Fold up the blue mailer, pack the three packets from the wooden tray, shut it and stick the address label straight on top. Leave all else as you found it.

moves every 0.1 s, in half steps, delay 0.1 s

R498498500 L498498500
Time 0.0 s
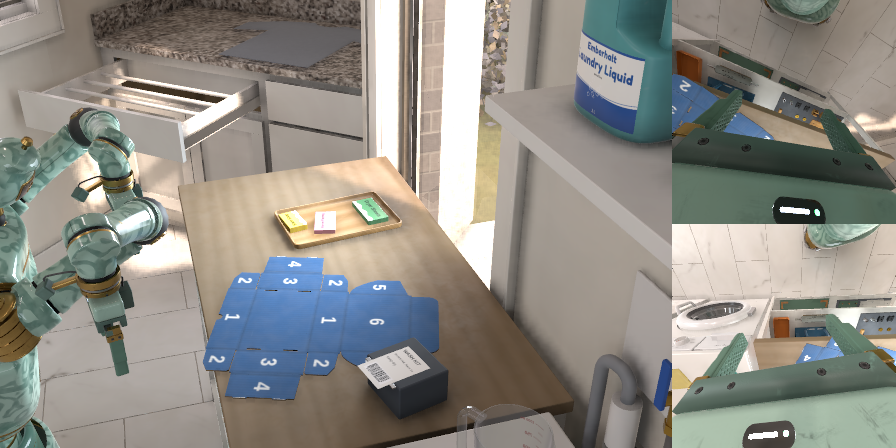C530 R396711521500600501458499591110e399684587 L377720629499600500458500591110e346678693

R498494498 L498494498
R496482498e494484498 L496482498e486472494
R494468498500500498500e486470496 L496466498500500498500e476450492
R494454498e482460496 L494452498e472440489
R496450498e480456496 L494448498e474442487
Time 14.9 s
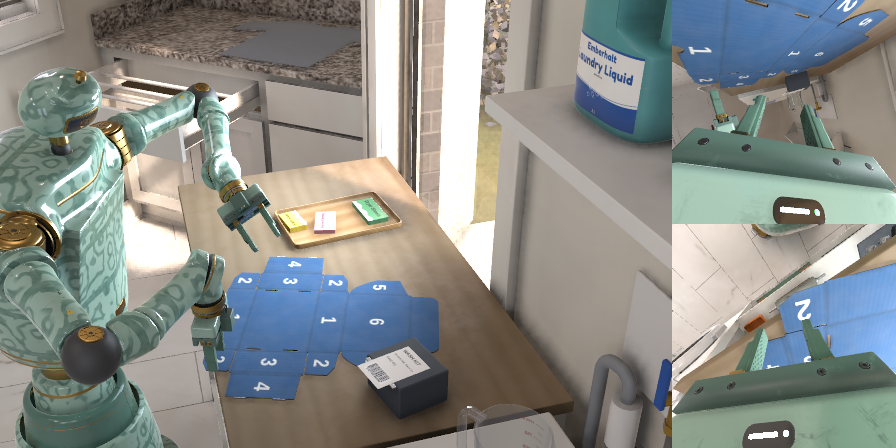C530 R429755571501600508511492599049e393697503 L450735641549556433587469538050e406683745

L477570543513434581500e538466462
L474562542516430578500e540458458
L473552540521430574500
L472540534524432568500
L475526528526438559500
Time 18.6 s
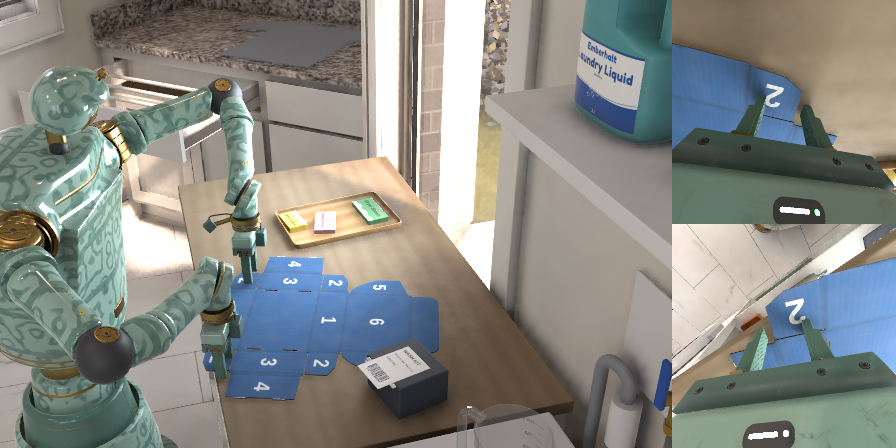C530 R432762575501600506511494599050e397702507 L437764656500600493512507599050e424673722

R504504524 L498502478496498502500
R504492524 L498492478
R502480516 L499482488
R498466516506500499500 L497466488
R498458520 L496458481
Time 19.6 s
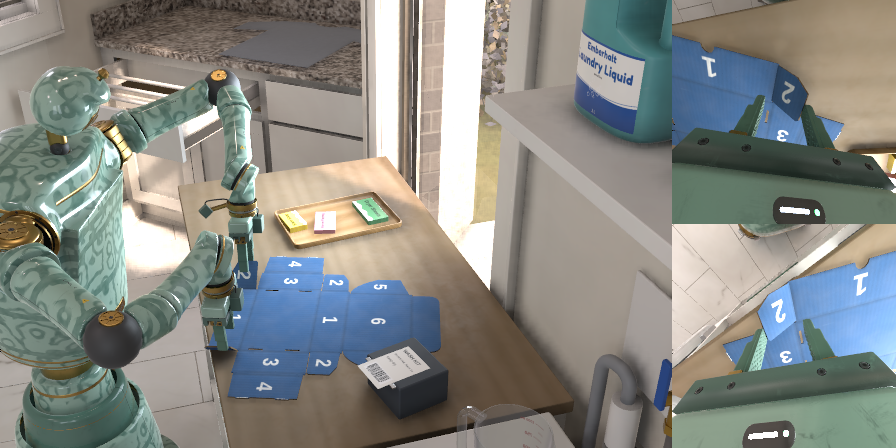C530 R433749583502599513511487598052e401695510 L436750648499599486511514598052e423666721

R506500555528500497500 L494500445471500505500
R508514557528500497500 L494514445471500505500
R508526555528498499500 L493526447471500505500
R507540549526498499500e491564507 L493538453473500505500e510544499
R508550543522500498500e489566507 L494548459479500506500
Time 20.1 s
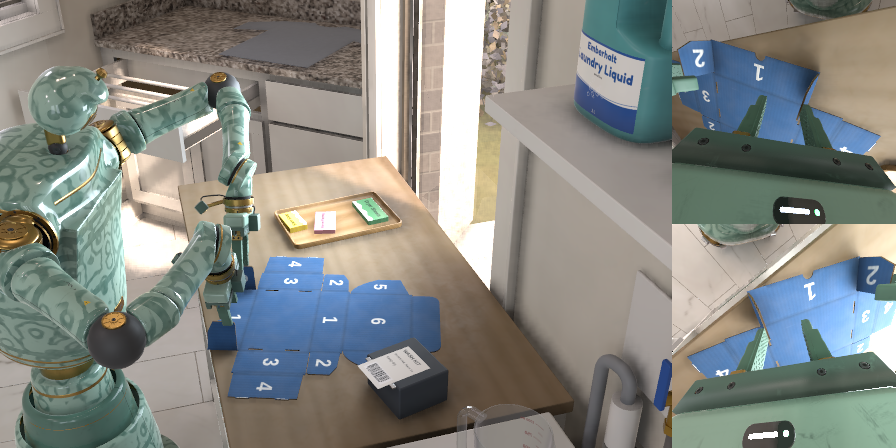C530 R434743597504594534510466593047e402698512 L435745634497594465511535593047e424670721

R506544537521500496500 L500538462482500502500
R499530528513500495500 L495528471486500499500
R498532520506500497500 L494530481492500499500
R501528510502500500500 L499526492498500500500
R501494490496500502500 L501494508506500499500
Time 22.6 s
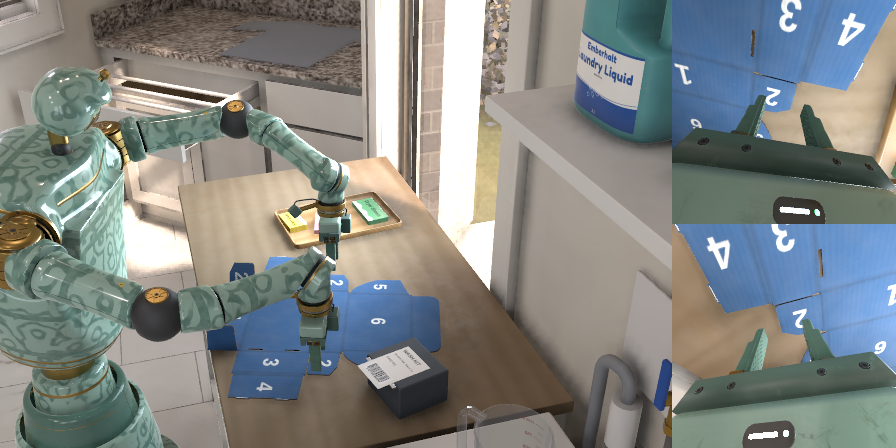C530 R480753568501600509511491599049e414698530 L487755652498600491512509599050e433679701

R509544509500498500500 L499544492502496498500
R505544509 L499544492
R501530508 L501530492
R501514514 L497514486
R500502520 L496502481
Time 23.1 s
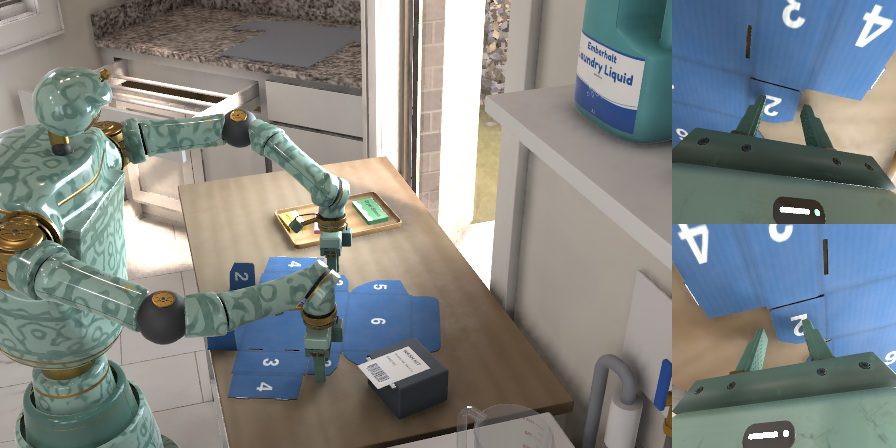C530 R482762570500600509511491599049e415702534 L487764650499600492510508599050e434685698

R500494520 L498490484
R501482514 L499478490
R501466510 L497466486
R500458516 L496458481496500500500
R501456524508498497500 L497456472490500501500
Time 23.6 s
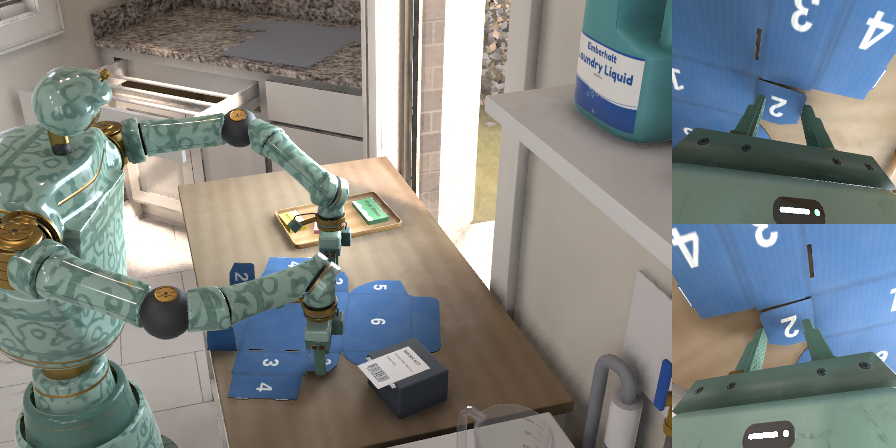C530 R482759573500600508511492599050e416701535 L487761648499600493510507599052e434683697

R503458532514498497500 L496458465486502503500
R504464541518500498500 L494464457482502502500
R505472547520500498500 L495474453478500502500
R507484553522500498500 L493486447476500502500e500502502
R506496557526500497500 L494498445474500503500e502510500
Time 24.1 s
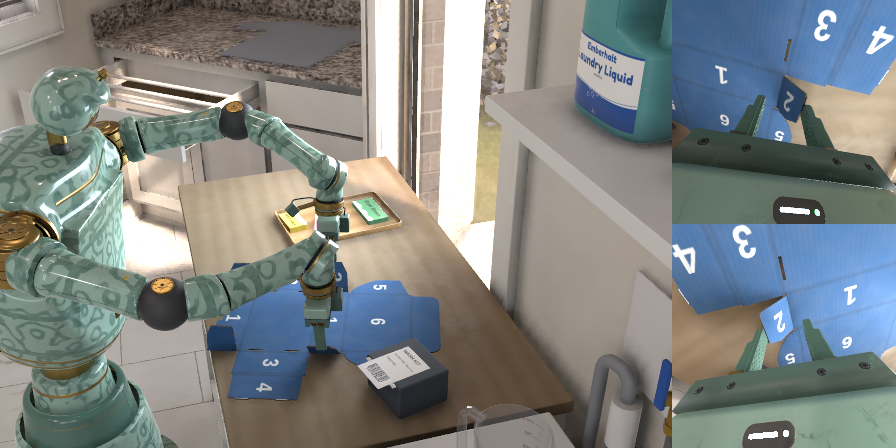C530 R482747580502598518510482598051e417696536 L486749640499598482510518598051e434679697

R508510557528498497500 L494510445473502505500
R508526557526498499500 L495522447473502505500
R507540553524500498500 L495536451476500504500
R508552543520500500500 L496546459479500504500
R507552533518500500500 L500538464484500502500
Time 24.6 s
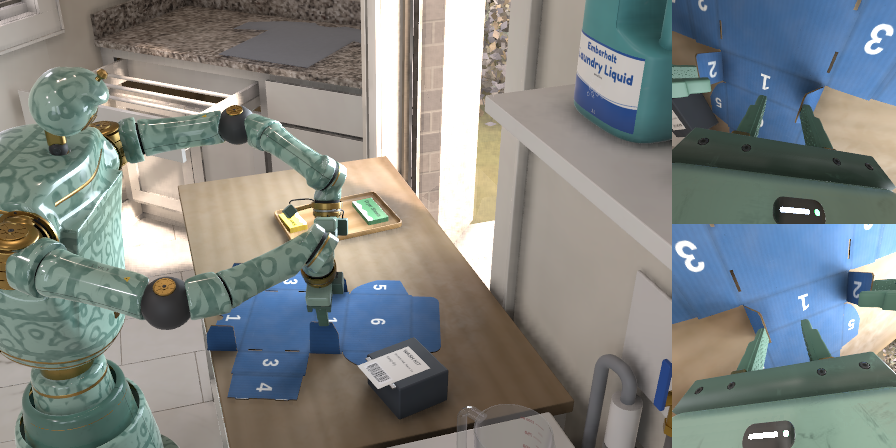C530 R483745594504592538509462592050e418700538 L484748627497592462510538592050e435683696

R501530528513500495500 L495526471488500501500
R496530520506500497500 L494530481
R501526510 L499528490
R501494492496500502500 L501494508504500498500
R497454474488500501500 L501454526510500497500
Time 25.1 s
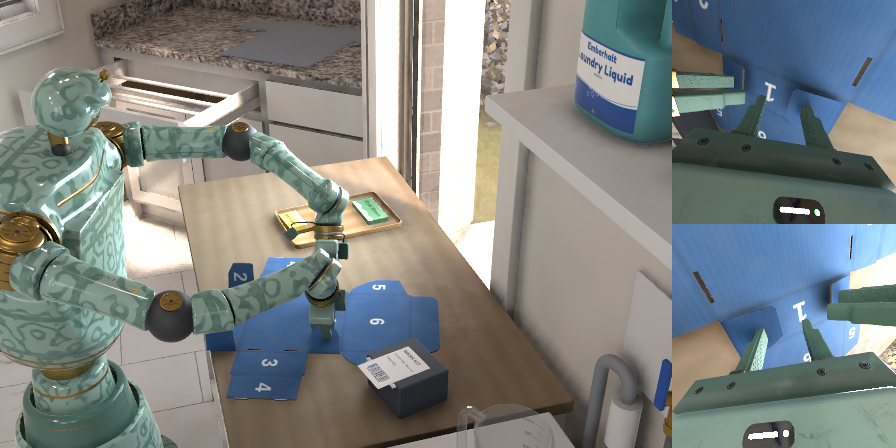C530 R485756600505588546509453588049e417708541 L484758620495589454509547588050e435691693

R494424463482500500500 L500426538518498498500
R486418460480500502500 L494420542520500498500e495430512
R456440457481500504500 L465442551520500498500e486432539
R422472454484500502500 L433474561518500500500e477446566
R418502439486500503500 L434502578516500500500
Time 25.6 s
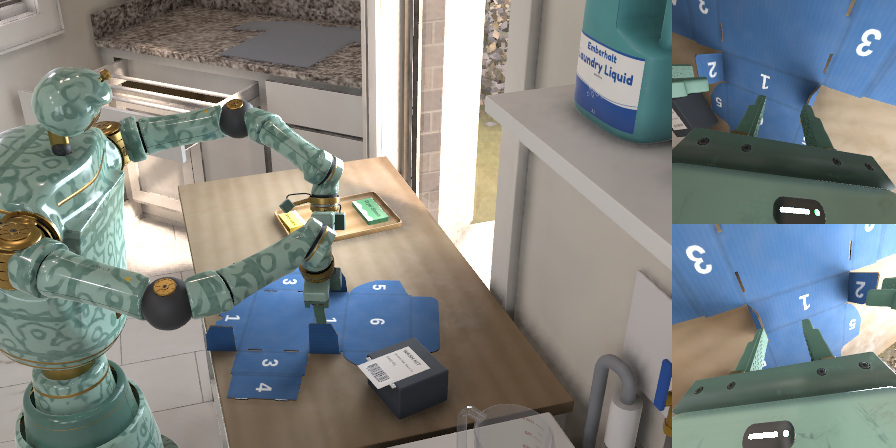C530 R480740591504595532510467594049e417696534 L481742630498595468510532594050e433676700

R429522424485500505500 L449520589516500500500
R442534416485500505500 L464534593516500502500
R449540412485500505500 L470540595514500501500
R451542412485498505500 L470540595514500499500
R453538415485498505500 L472540594516500500500
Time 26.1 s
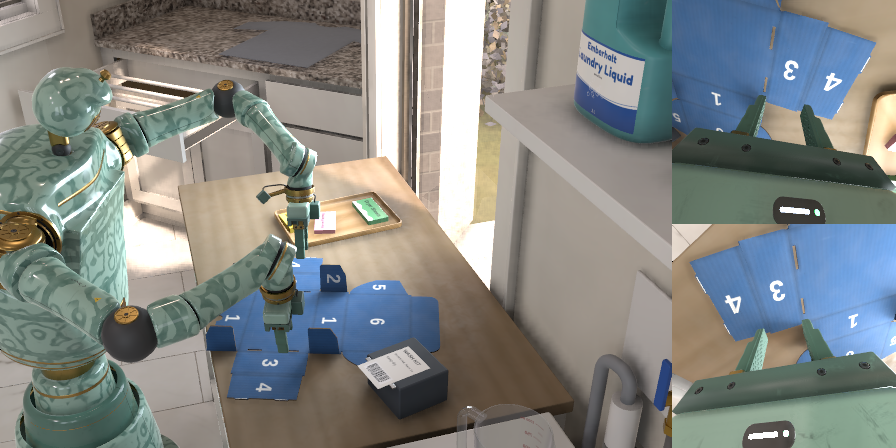C530 R463745570503598519510481598049e404697514 L468747654499598481510519598050e426673719

R459532427488500503500 L478532578514500499500e476500538
R469524447490500501500 L484524557510500499500
R483514472 L491512531
R495504491498500502500
hold
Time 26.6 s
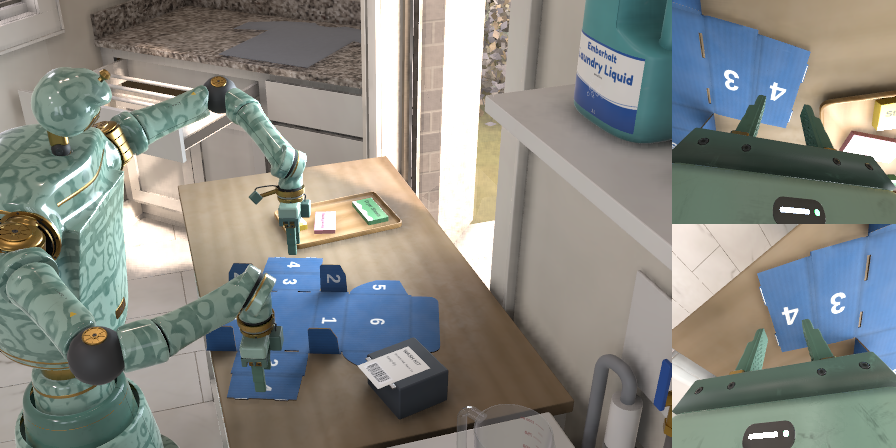C530 R454753553502600509510491599049e395699504 L463755672500600491510509599050e420674729

hold
hold
hold
R498524502 L496524496
R498546502 L495548491
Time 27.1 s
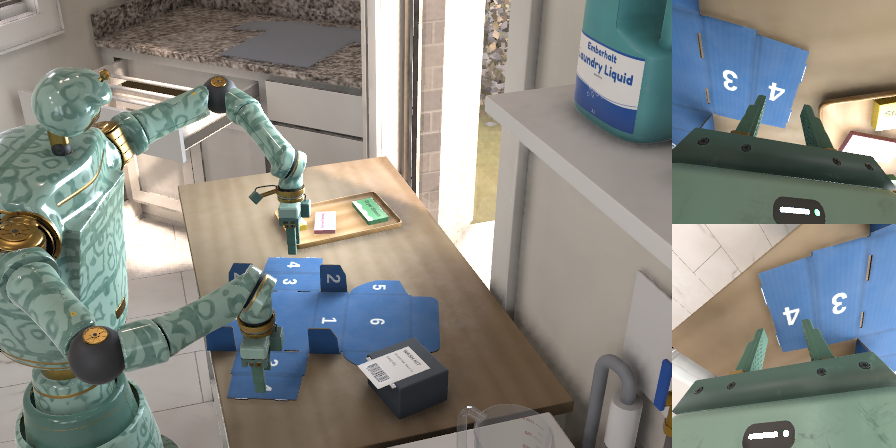C530 R454754553501600509510491599049e395699504 L463756672500600491510509599050e420674729

R498546502 L497546494
R500530504 L499528494
R499514512 L497512490
R500504518 L498502484
R500494518 L497492486
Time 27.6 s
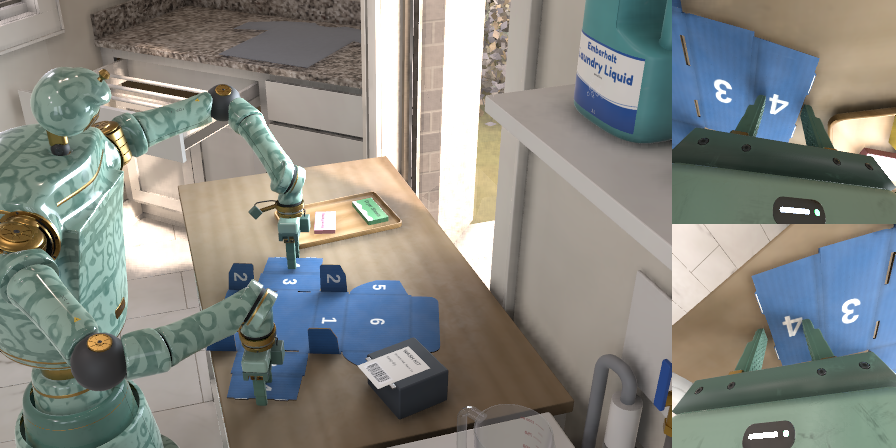C530 R454762554501600508511492599050e395703506 L462764670500600492510508599051e422678727

R501482512 L499480490
R501468512 L499468486
R500462518 L498460482
R501460526508498499500 L497458472492500501500
R502460534514500497500 L496460465486500503500
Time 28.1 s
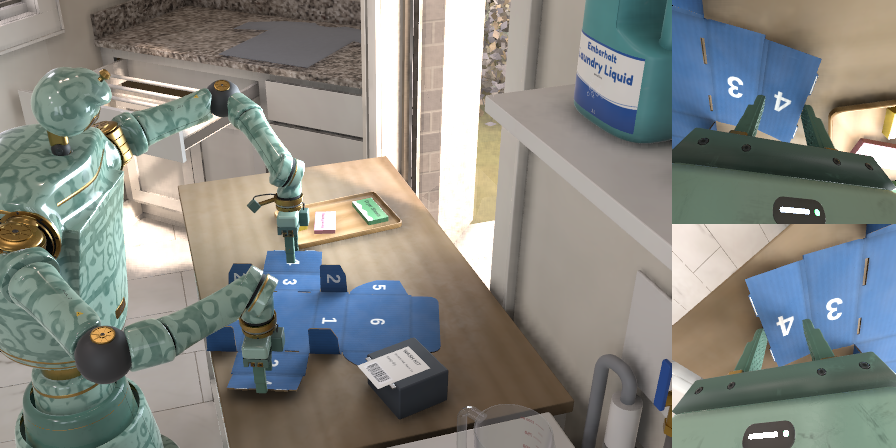C530 R454755557501600508510492599052e397700506 L462757668499600493510507599052e422675726

R504466543518500498500 L494466457482500502500
R505476547518498498500 L495476453480500502500
R505488547518498498500 L495488455482500502500
R506496541514500499500 L496498461486500503500
R504490522504500500500 L496490479496500502500
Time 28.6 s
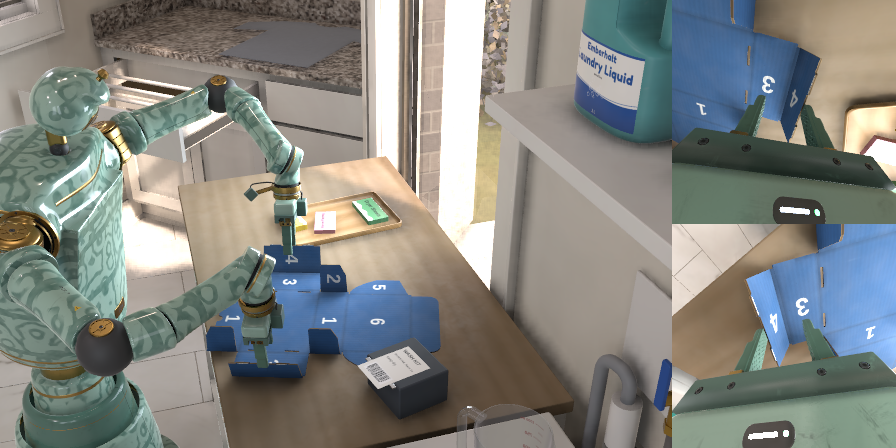C530 R455746565503598518510481598051e398697507 L461748659499598481509519598051e422673725

R497476508496500502460 L499478494504506498524
R472454517494500501460 L495456473505538494500
R442440534492500501465 L488448440503572490500e518478458
R419464540490500501500 L484480418501588486500e530494439
R409494543490500501500 L485516408501590486520e535520435
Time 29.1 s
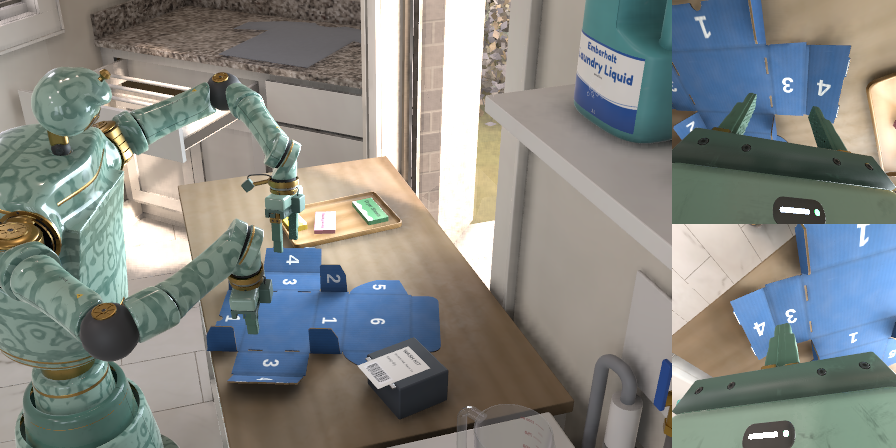C530 R447736572502599512510488599000e400690508 L460739649498599485545515588075e424669720

R405508544490500503500 L486536406501588488500
R405510546490500503500 L485540408501588486500
R410520551488500503500 L489548412501588486500
R422534550490498503500 L495554417501584486500
R452548537494498501500 L499550432501570488500
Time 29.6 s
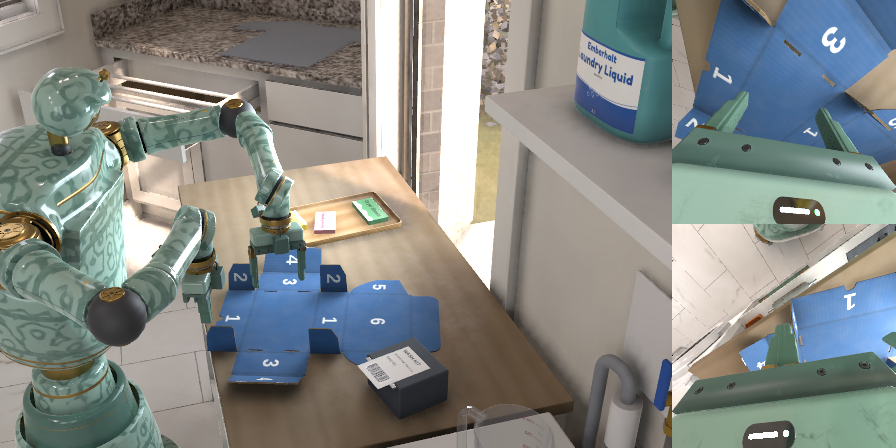C530 R422740584501600501510499599000e403685511 L456751623497599488597505523095e434678699

R480550520 L501538450501554492500
R493530507 L501520474501530494500
hold
R498500502
hold
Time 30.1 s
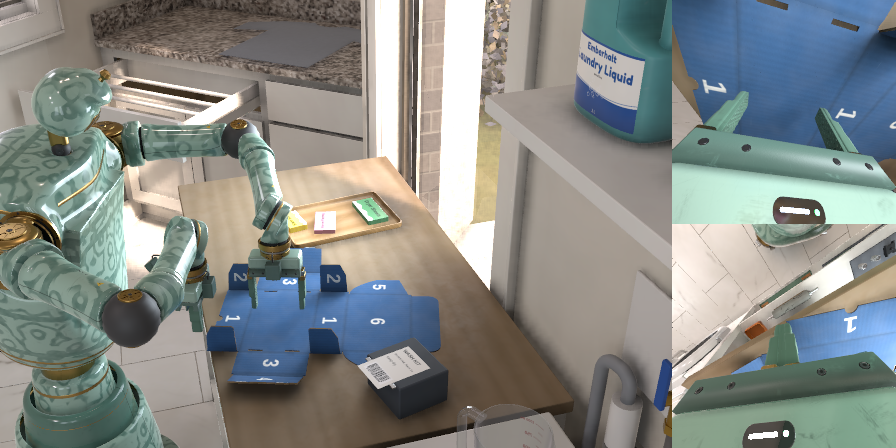C530 R417749588500600500510500600000e407690516 L456757614499599490599500490095e436687688

hold
hold
R504522496e496524498 L500520500
R507542495e492542495 L500540500500498500500
R507532495 L500546498
R504508498 L500538500
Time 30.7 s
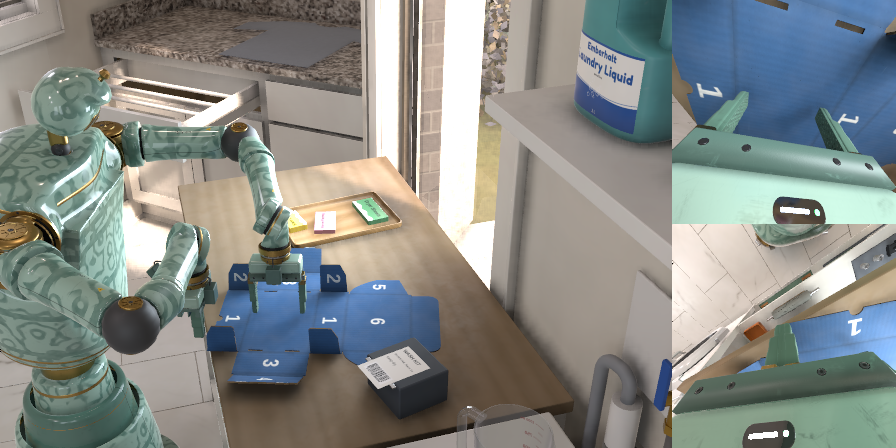C530 R418753588500600500510500600000e406695516 L457762614499599490600500491095e435690687

R518484500 L498526502
R539470496
R549466495
R553470495
R557476496500500498500
